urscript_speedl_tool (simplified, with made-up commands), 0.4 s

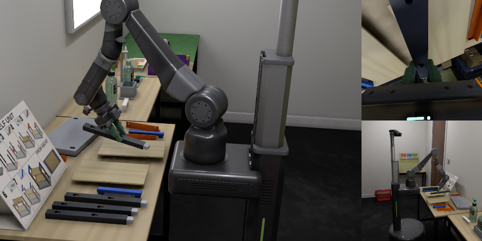R -206 786 1761, 51 86 1, 34 -21 92, 26. Base. Camera 1669, 1 37 93, 100 -3 0

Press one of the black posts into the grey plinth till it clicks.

speedl(in_tool([0.152, 0.186, -0.103, -0.25, 0.64, 1.14]), a=5)
rq_move(255)
set_base([0.000, 0.000, 0.000])
